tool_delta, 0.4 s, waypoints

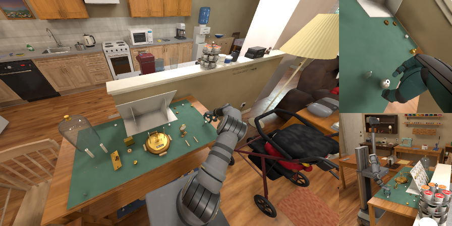R 300 659 624, 0 100 1, -52 0 85, 21, tips 13 16 104, 13 63 105, 5 37 63. Base. Camera 710, 0 68 73, 100 0 0

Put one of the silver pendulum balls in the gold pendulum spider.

R500505523500500500493t500504499i500496499m500500499 B500500500
